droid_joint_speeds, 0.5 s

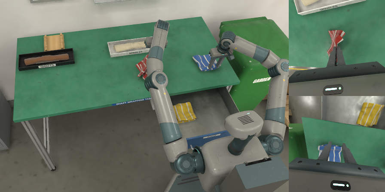R joints 117 29 -91 86 -74 100 -123, 651 -161 972, 14 0 -99, -1 100 0, 43. L joints 118 11 -108 36 -76 106 24, 776 230 989, 5 20 -98, 4 -98 -19, 3. Torso joints 443. Base. Camera -380 605 2195, 58 -18 -80, -23 -97 5

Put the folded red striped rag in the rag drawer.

[-0.02, -0.09, -0.02, -0.18, -0.04, 0.02, -0.10, 0.66, 0.22, 0.07, -0.13, 0.61, 0.23, 0.02, 0.46, 0.97, 0.001, 0.000, 0.000, 0.000]
